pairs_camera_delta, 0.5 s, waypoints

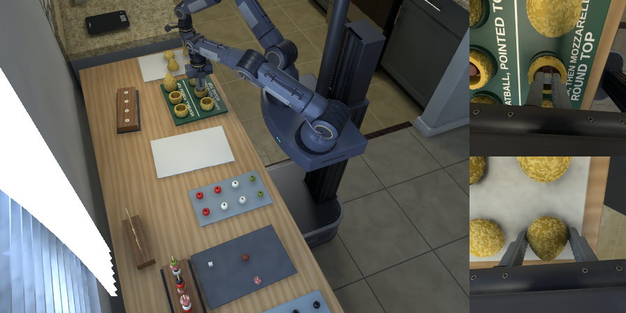R -236 -537 1928, 0 63 78, -36 -73 59, 59. L -153 -314 1700, 1 62 78, 94 -28 21, 12. Base. Camera 1191, 0 -63 -78

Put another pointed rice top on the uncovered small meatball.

R: position x=+0 y=-3 z=-5 rotation rx=+0.0 ry=-0.1 rz=+0.0 grip=-6 | L: position x=+0 y=-4 z=-10 rotation rx=+0.0 ry=-0.3 rz=-0.1 grip=+21 | base forward=+0 left=+0 turn_left=+0.0
